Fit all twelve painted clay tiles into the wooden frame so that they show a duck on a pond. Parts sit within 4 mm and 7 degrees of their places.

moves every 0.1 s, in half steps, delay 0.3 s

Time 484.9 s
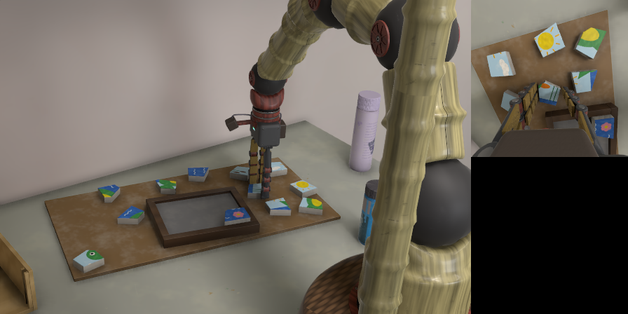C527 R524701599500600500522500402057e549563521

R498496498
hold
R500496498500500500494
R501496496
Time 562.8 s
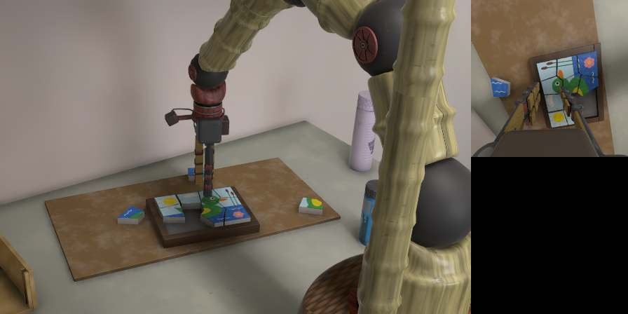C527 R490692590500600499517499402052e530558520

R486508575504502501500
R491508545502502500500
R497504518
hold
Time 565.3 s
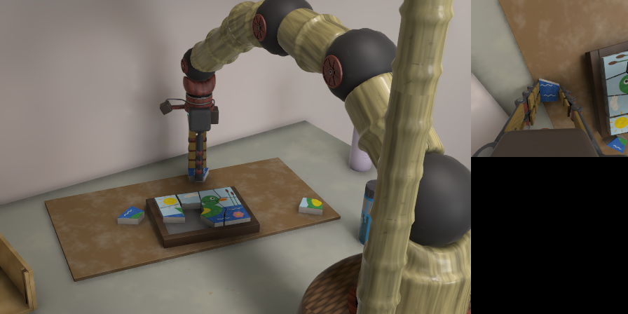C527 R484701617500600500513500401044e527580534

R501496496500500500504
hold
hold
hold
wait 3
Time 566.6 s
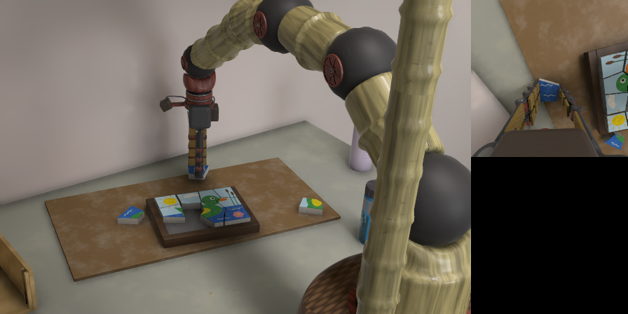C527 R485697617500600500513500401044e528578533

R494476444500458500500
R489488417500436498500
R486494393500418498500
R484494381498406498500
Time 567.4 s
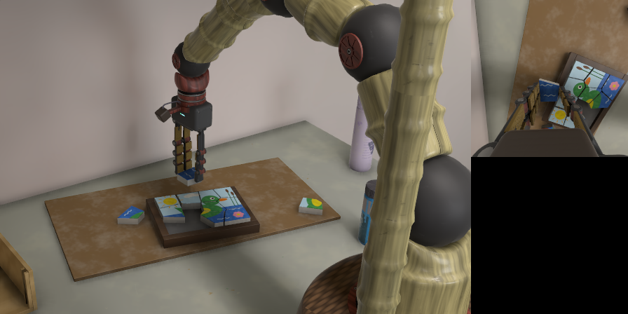C527 R481689588500600501581500441044e527556516

R489498388498412498500
R490498404498424500500
R494500436498446500500
R497502463498468500500
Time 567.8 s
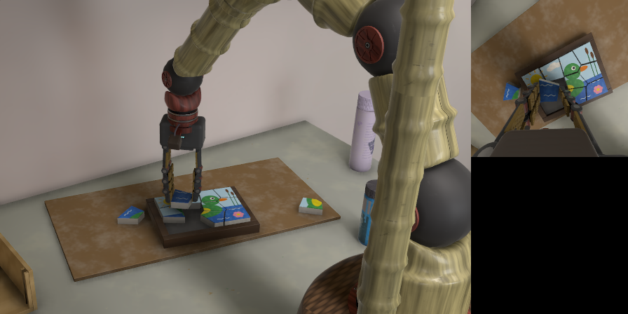C527 R478690563500600501600500507044e525546503

R501502486498486500500
R500502498
R502502500
hold
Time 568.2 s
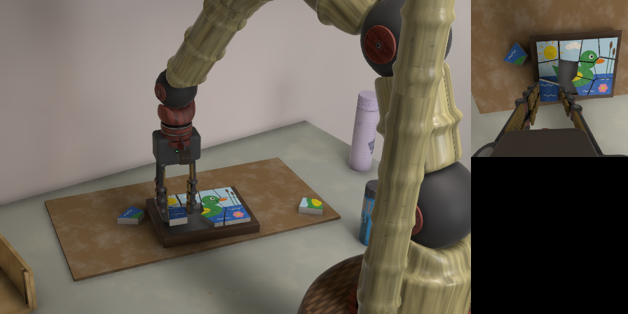C527 R477690553500600500594499534044e525544499

R504498499
hold
R502498500
R502498500
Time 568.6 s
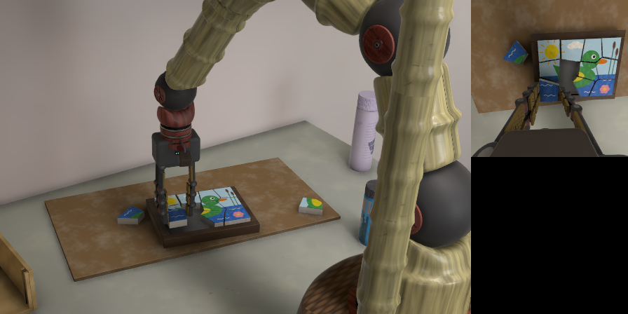C527 R477691553500600500594500534044e524545499

hold
hold
hold
hold
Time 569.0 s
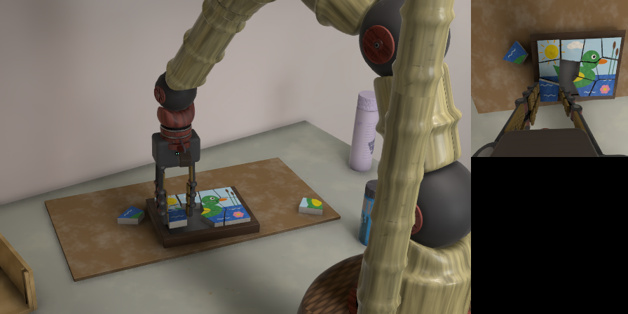C527 R477692553500600500594500534044e524545499

R504496501
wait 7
R504500499
R505502497500498502500
R502506498
R502508498
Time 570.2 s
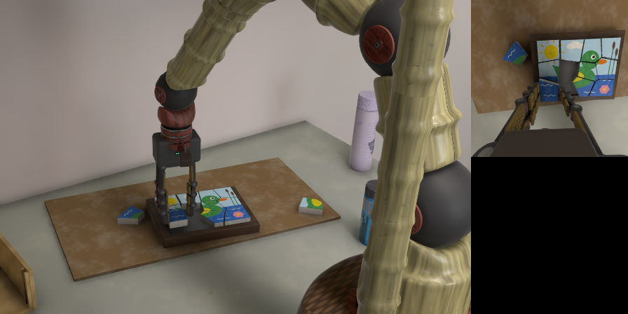C527 R477691553500600500594500534044e524545499

R502508498
R502508498
R502508498
R502508498
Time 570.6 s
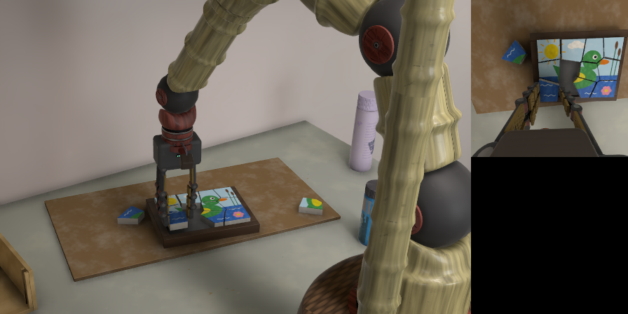C527 R477694553500600500594500535044e524546500

R502506498
R502504498
R502502498
R502500500
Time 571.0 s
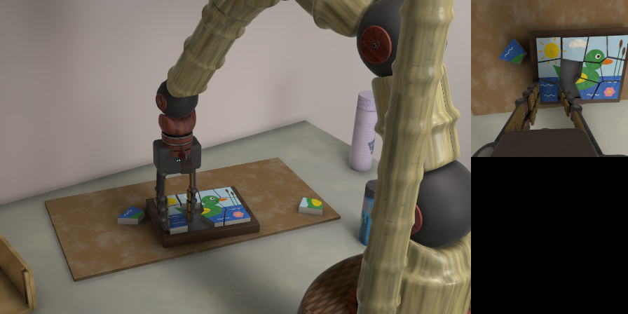C527 R477696553500600500594500535044e523547500

hold
R502496500
hold
hold
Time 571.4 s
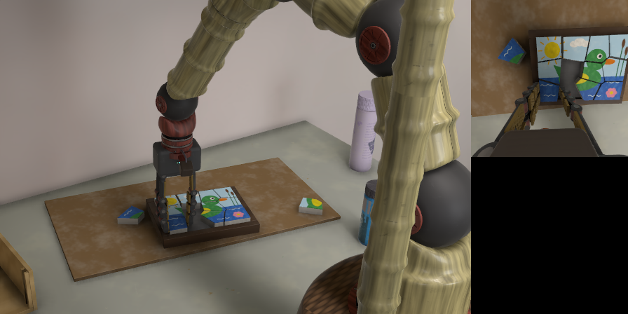C527 R477697553500600500594501535044e523548501

hold
hold
hold
hold
R502496498500502500500
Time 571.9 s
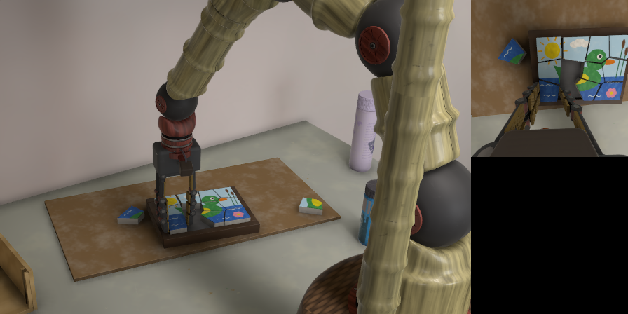C527 R477697553500600500594500535044e523548501

R502498498500502500510
R502498498500502500504
R502496498500500500500
R502490500
R502482500
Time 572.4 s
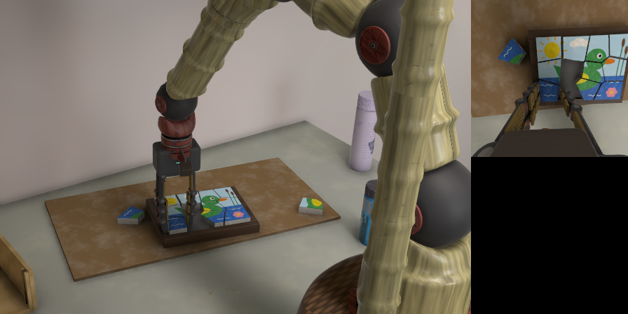C527 R477697553500600500594500534044e523548501

R502476500500502500500
R498474502500506500500
R480480510500520500500
R459490523500536500500
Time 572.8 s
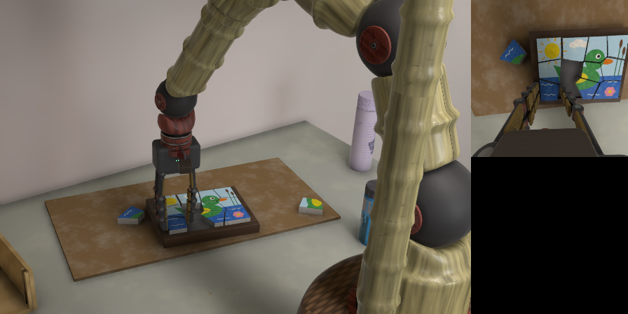C527 R477694553500600500594500534048e524546500

R439496533500552500500
R428498537500562502500
R423498538500566502500
R430500536500564502500
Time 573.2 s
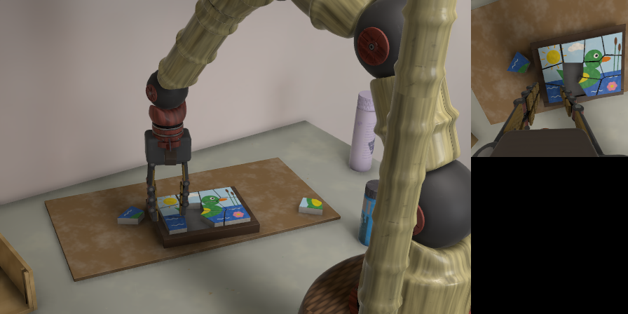C527 R469692557500600500599500510048e520549502

R446498528500552502500
R464498520502536502500
R484498509502518502500
R498498502
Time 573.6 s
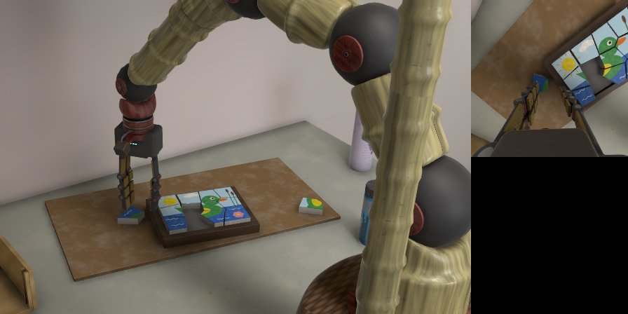C527 R453693565501600499594499466048e512558506

hold
R504496501
hold
hold
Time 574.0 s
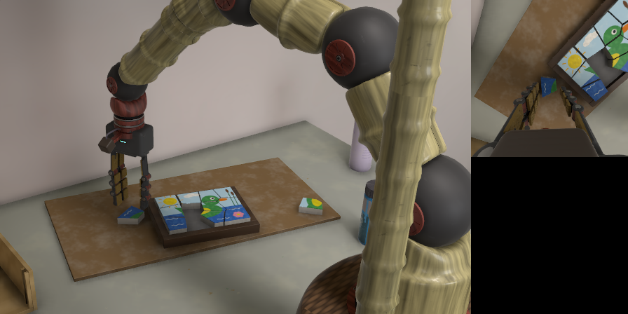C527 R451693566500600500591500459048e511559506

R502504500
R502512498
R504524499
R502530500
R504526501
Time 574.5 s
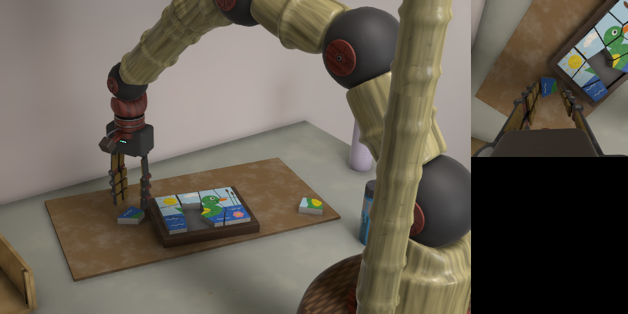C527 R451694566500600500591500459048e510560507

R502516500
R504504499
R504500499
hold
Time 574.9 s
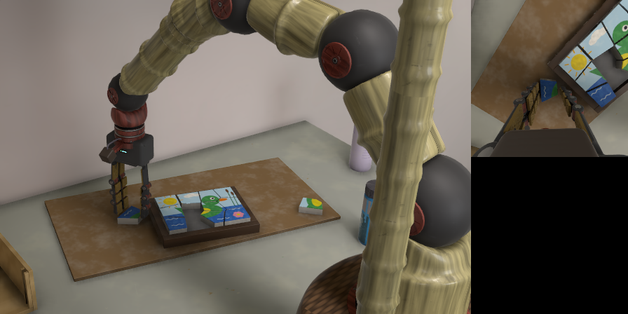C527 R451700566500600500591500459048e509564508

hold
R502496498500502500487
R502496498
R502496498500500500500
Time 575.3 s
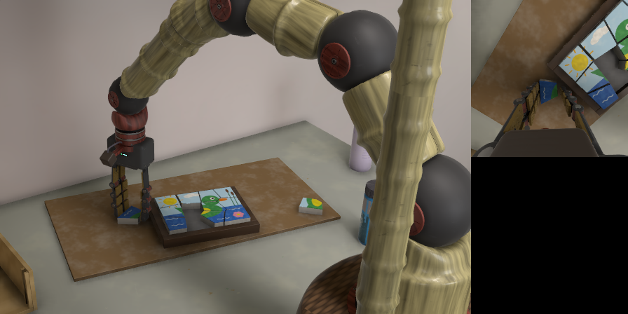C527 R451701566500600500591500459048e509564508

hold
hold
hold
hold
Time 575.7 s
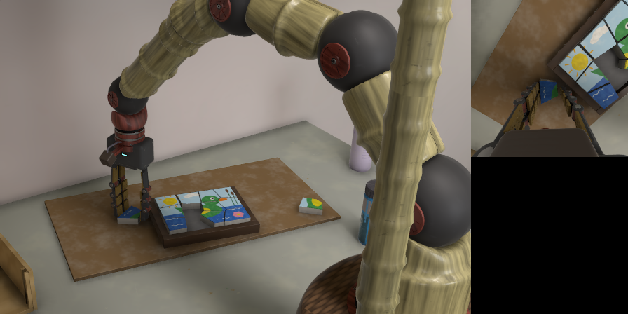C527 R451701566500600500591500459046e509564508

hold
R504496501500500500494
hold
hold
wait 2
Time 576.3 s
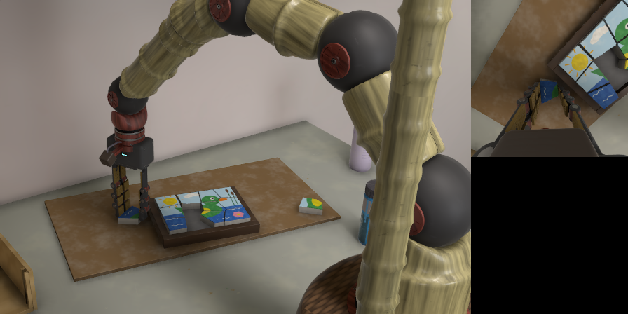C527 R451701566500600500591500459040e509564508

hold
R502488498
R502476498
R502460498
R504452499500498500500
R508454500500492500500
R513462498500482500500
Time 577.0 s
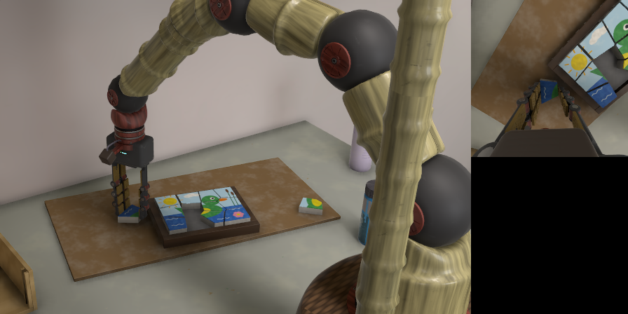C527 R451698566500600500591500459040e510561507

R525476495500460500500
R539490489500436500500
R554496486500412500500
R560496485500396498500
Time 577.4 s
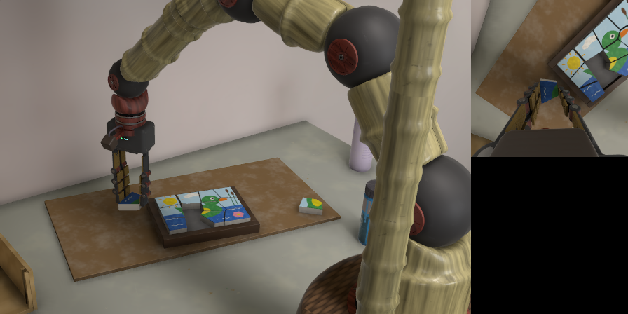C527 R452690566500600500595500468040e513556505

R564496484500388498500
R565498482500386498500
R565496482500386498500
R567496482500386498500
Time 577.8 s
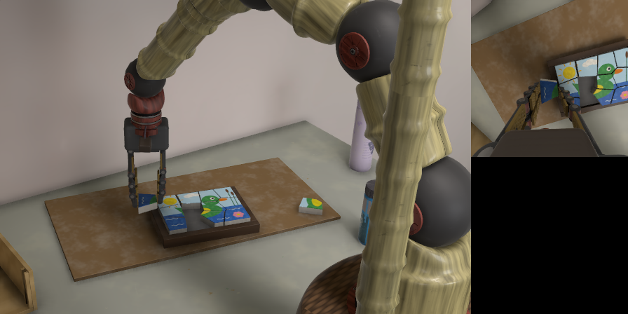C527 R463689563500600500594500533040e519550503

R564496484500386498500
R562498483500388498500
R554498486500402498500
R545498486500420498500
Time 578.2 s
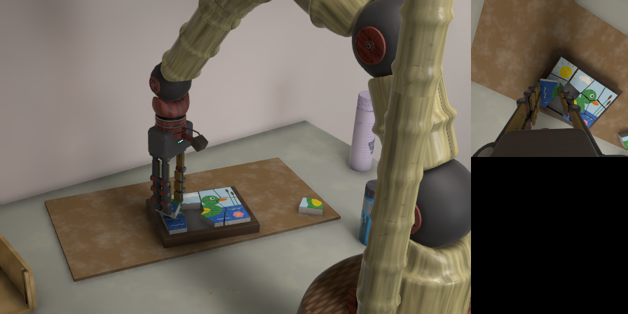C527 R476689559499600500539500592040e526545501

R530500492500446498500
R517502495500470500500
R509502498500486500500
R505502497
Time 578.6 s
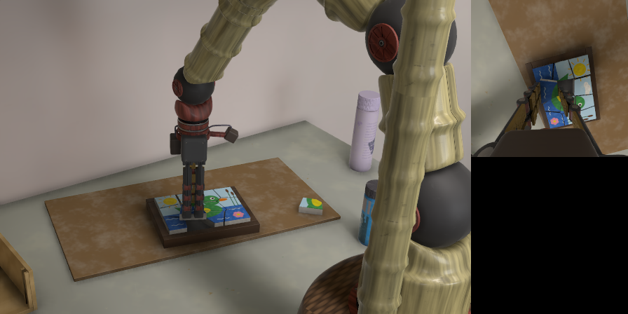C527 R487690556500600500475500597040e530542500

R502500498
R500502498
hold
hold
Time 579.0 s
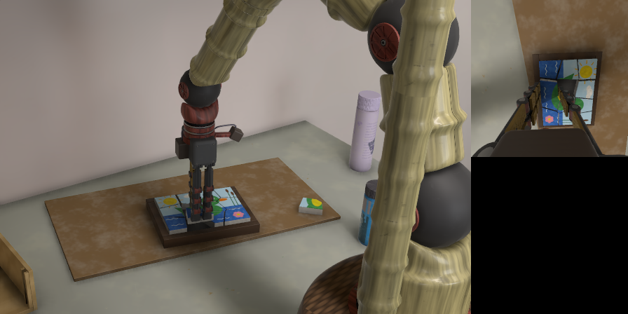C527 R488691556500600500466500594040e530542501

hold
hold
hold
hold
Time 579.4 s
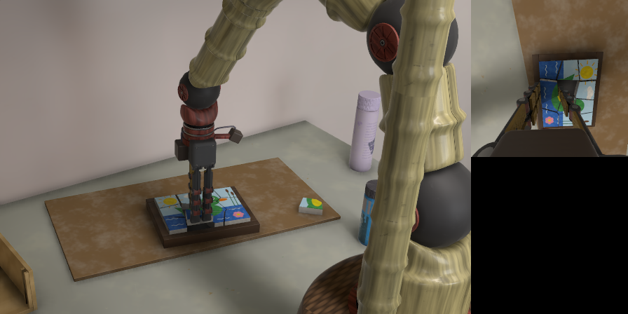C527 R488691556500600500466500594040e530543501

hold
R504498499
R504500499
R504502499
R502506498
R502508498
R502508498
R502508500
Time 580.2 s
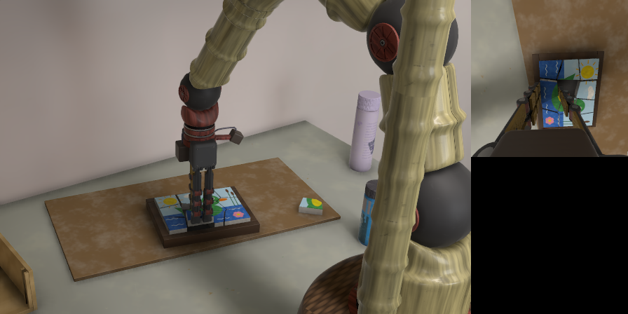C527 R488693556500600500466500594040e530543501

R502510498
R502508498
R503504496
R502502498
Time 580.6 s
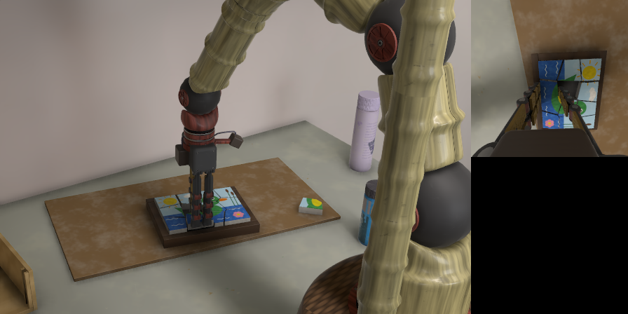C527 R488695556500600500466500594040e529545502

R502502498
hold
R502496498
hold
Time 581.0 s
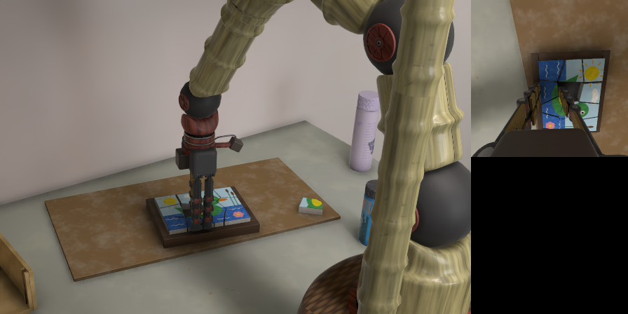C527 R488697556500600500466500594040e529546503

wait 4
R502498500500500500510
R502498500500500500504
R502496498
R502490498
R502482498
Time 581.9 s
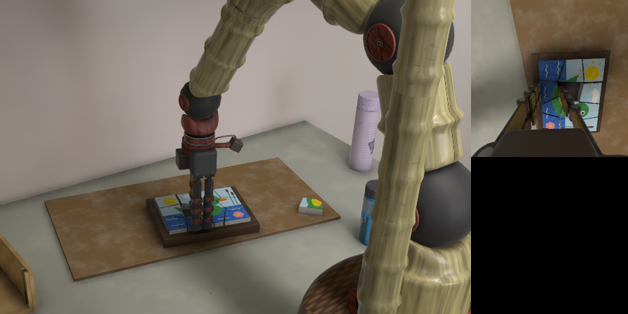C527 R488697556500600500466500594040e529546503

R502474500
R508474502500502500506
R525482507500506500500
R546492517500510500500
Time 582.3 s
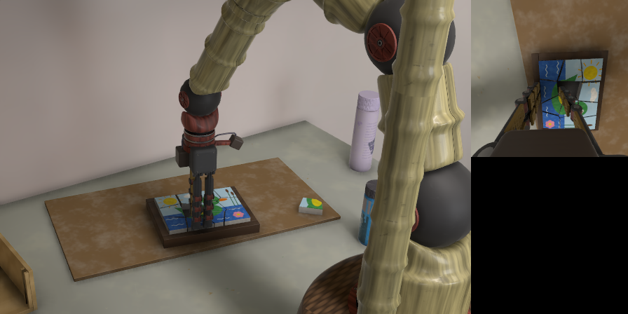C527 R488694556500600500466500594044e530544501

R575496533500516500500
R600496543500522500500
R617498549500526500500
R623498550500528500500
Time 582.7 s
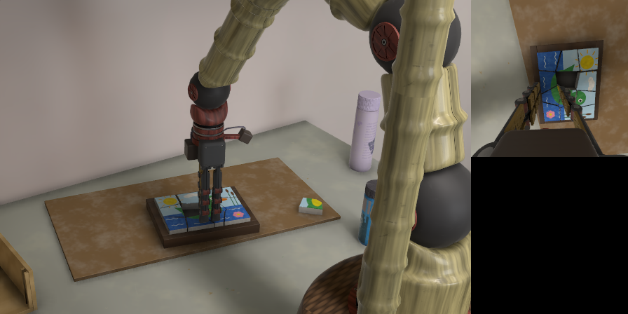C527 R497692560500600500473500596046e535542503

R624496552500528498500
R622496554500526498500
R622498554500526498500
R619502551500526498500
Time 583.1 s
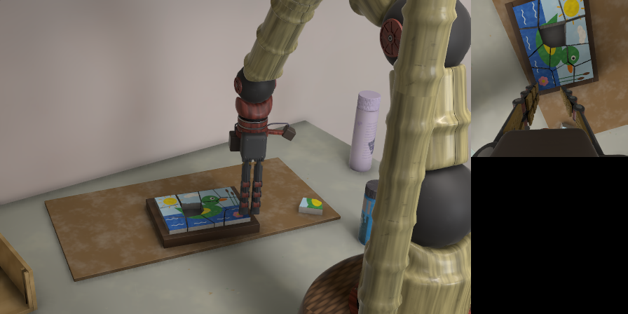C527 R521692570499600499492500600050e547541508

R606506543502526498500
R587508535502520498500
R557508523501514496500
R529508510
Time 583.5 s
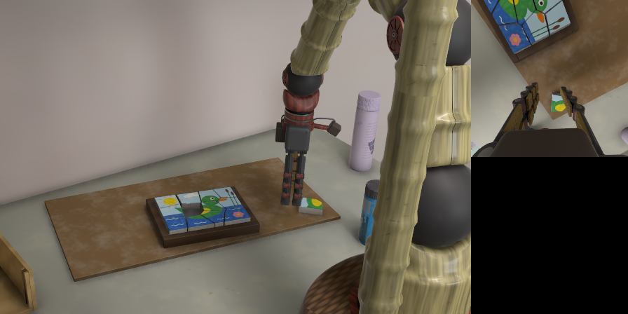C527 R546693581499600499511501599050e560543514

R509504504502502498500
R502500500
hold
hold
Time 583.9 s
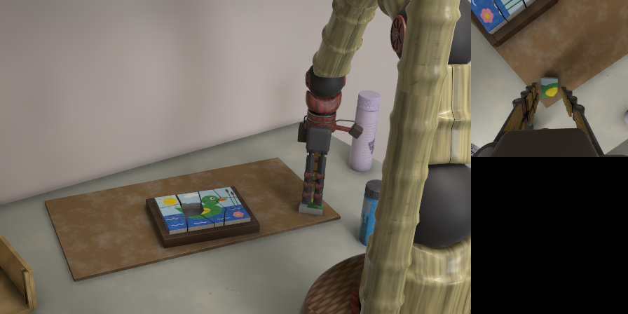C527 R554695585500600500517500599050e564545517

hold
hold
hold
R497496495
R495496495
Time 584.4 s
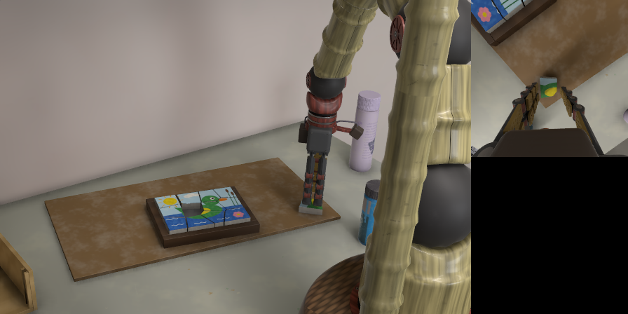C527 R554695585500600500517500598050e564545517

hold
hold
hold
hold
hold
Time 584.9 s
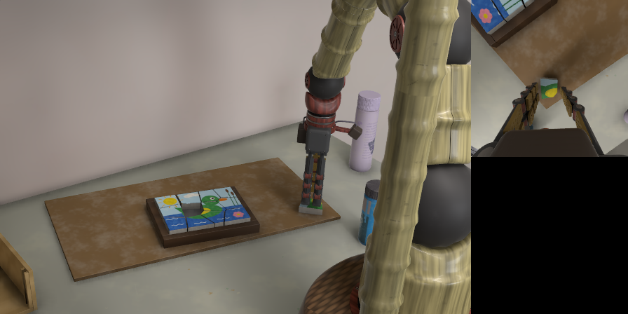C527 R553695584500600500517500599050e563545517

hold
R501500496
R501504496
R501512496
R500516498
R500516498
R500510498
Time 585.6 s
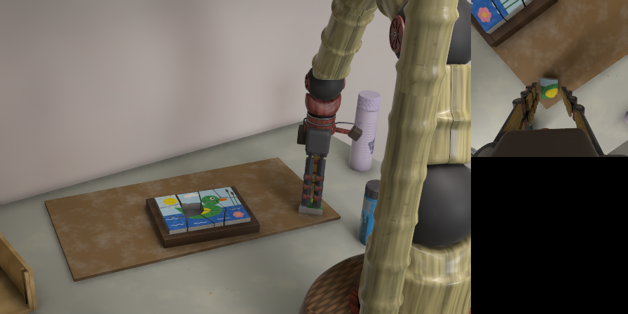C527 R553697584500600500517500599050e563546518

hold
hold
hold
hold
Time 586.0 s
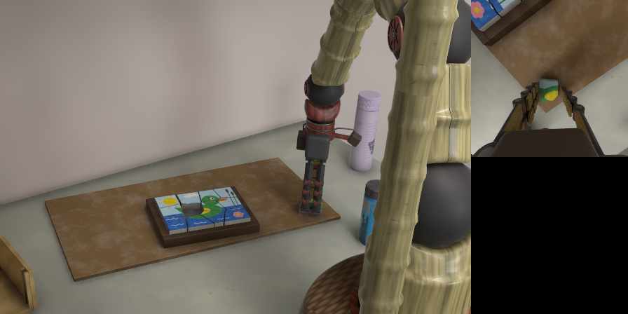C527 R553700584500600500517500599050e563548519

R499496496500500500487
hold
hold
hold
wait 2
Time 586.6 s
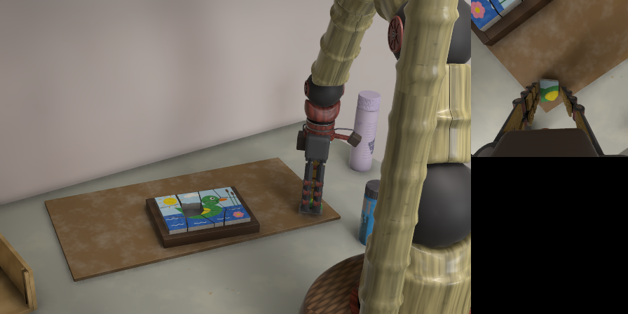C527 R553700584500600500517500598050e563548519

hold
R500496498500500498494
hold
R500498498500500500500
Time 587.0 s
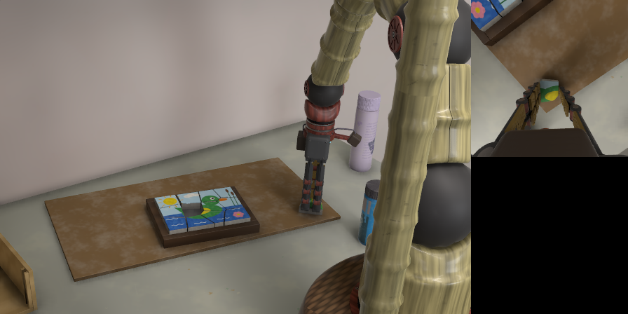C527 R553700584500600500517500599042e563548519

hold
hold
hold
hold
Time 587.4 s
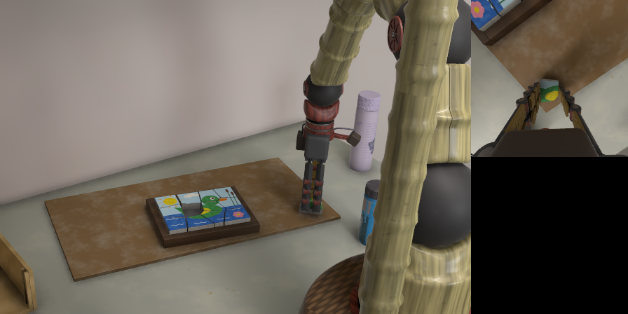C527 R553700584500600500517500598042e563548519

R501488496
R501476496
R498460498
R496452497500502500500
R489452496500506500500
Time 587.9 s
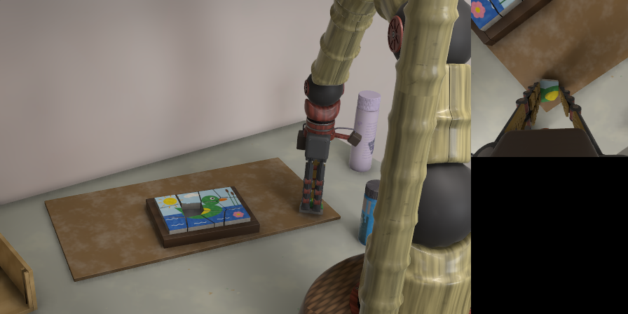C527 R553698584500600500517500598042e563547518

R473460491500512500500
R442478483500526500500
R411490475500540500500
R386496470500552500500
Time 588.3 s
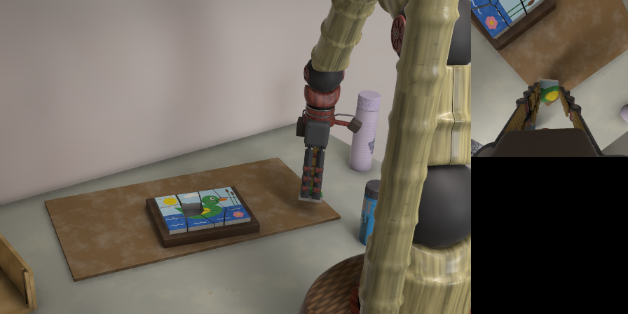C527 R551690584500600500522500598042e562542514

R372496465500558502500
R368496465500562502500
R369496463499562504500
R368496465499562504500
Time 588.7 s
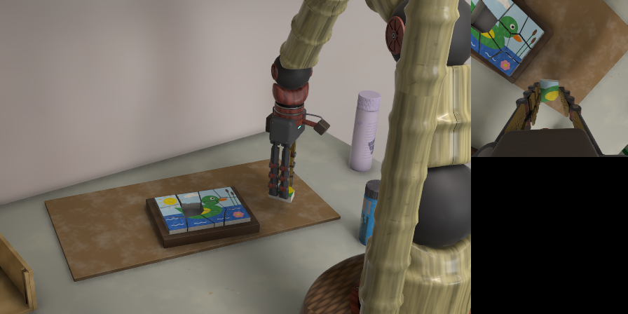C527 R529689578501600500554499584042e551541511

R370498465501562504500
R380498469502558502500
R397498472500548502500
R430498481500534502500
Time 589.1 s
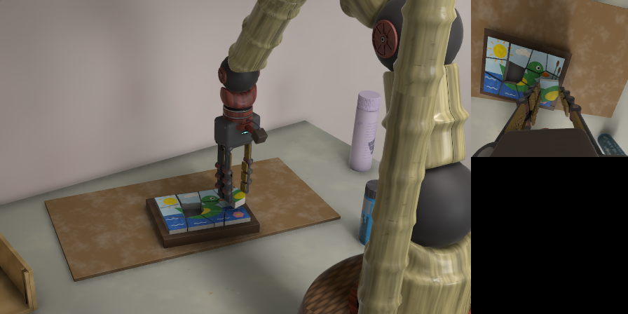C527 R501689571501600500585499552042e537543508

R461500489499520504500
R487502495
R498502500500502502500
R502502500
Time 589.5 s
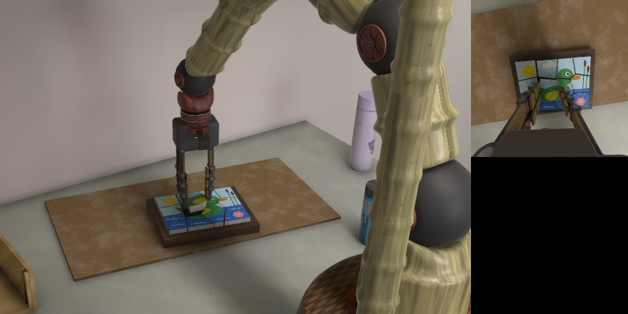C527 R485690567501600500596499528042e529546506

R502502500
hold
R502498498
hold
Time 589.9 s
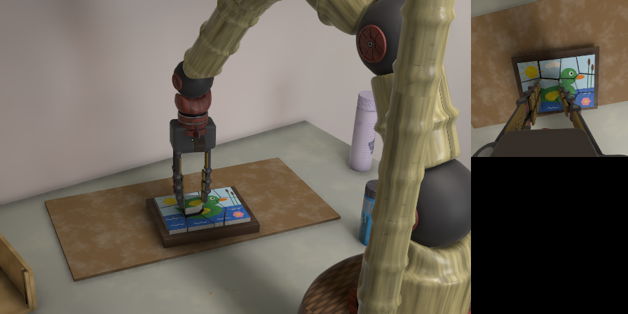C527 R484691567500600500596500527042e528547506

hold
hold
hold
R504496501
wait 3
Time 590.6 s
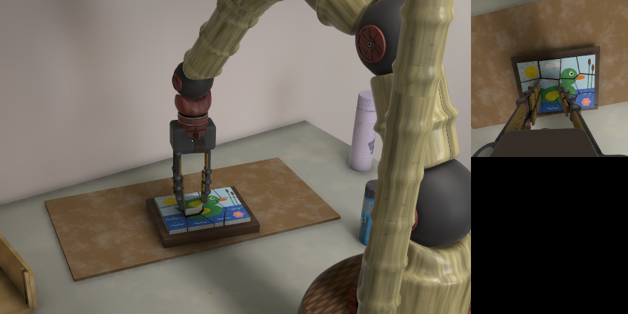C527 R484691567500600500596500527042e528547507

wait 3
R502498498
R503500496
R503502494
R503504496
R502506498
